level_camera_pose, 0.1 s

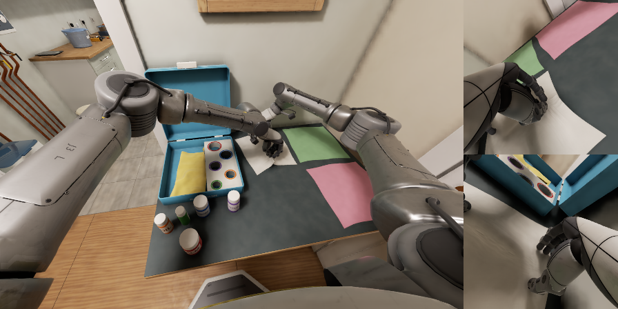R 142 520 640, -3 100 4, -99 -3 -13, 56, tips 13 15 134, 24 87 135, 7 87 136, -11 87 132. L 167 495 472, 2 100 0, -99 2 -17, 0, tips 19 -54 129, 24 -69 133, 6 -47 133, -11 -57 131. Base. Head -12 46. Camera 541, 0 72 69, 100 0 0
R536630410497600504401497487056t500500500i500500500m500500500r500500500 L542624368502600500401502483000t500500500i500500500m500500500r500500500 B500500500 E500500

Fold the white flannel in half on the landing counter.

R536630410497600504401497487057i501500501 Lt499493497i499503500m500502499
